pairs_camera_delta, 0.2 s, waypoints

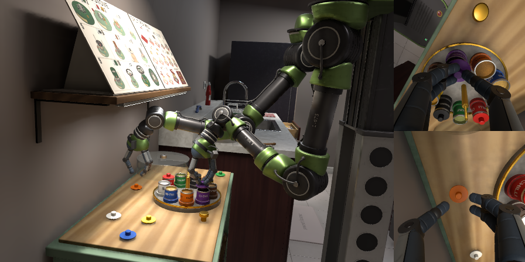R -239 161 1230, -5 98 18, 97 9 -24, 33, tips 0 -25 145, 12 25 146, -12 24 146. L 19 177 1086, -5 98 18, -93 2 -37, 4, tips 0 12 145, 12 -8 146, -12 -11 146. Base. Camera 477, 5 -98 -18

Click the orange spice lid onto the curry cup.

R: position x=-5 y=+3 z=+0 rotation rx=+0.0 ry=-0.1 rz=+0.5 grip=+1 thumb thumb_x=+0 thumb_y=+0 thumb_z=+0 index index_x=+0 index_y=+1 index_z=+0 middle middle_x=+0 middle_y=+0 middle_z=+0 | L: position x=+1 y=+0 z=+4 rotation rx=+0.2 ry=+0.0 rz=-0.1 grip=-4 thumb thumb_x=+0 thumb_y=-9 thumb_z=-3 index index_x=+0 index_y=+6 index_z=-3 middle middle_x=+0 middle_y=+9 middle_z=-4 | base forward=+0 left=+0 turn_left=+0.0
